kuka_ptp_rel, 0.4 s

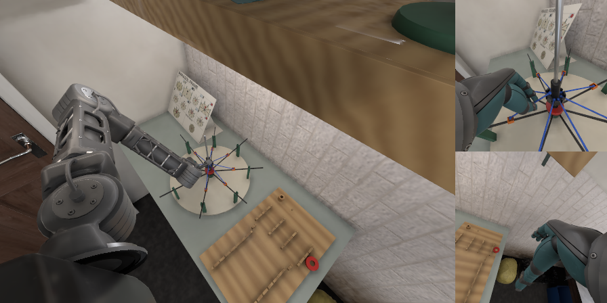R joints 111 36 -80 135 -99 100 -83, 362 -49 1301, 0 0 -100, 100 0 0, 96, tips 15 -12 123, 21 106 124, 4 106 125, -13 107 122. L joints 81 100 -137 124 14 -74 173, 255 567 906, 36 11 -93, 28 -96 -1, 0, tips 15 -39 125, 24 -54 126, 6 -53 126, -10 -41 62. Torso joints 483. Base. Camera 190 70 1642, 25 58 -78, 92 -40 0

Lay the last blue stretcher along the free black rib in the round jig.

R: PTP_REL {A1 0.07, A2 0.01, A3 0.09, A4 -0.03, A5 0.14, A6 0.05, A7 -0.04}
L: PTP_REL {A1 1.44, A2 -2.23, A3 -1.25, A4 -1.74, A5 3.87, A6 -0.48, A7 -1.64}
SET_torso({t1 -0.8})
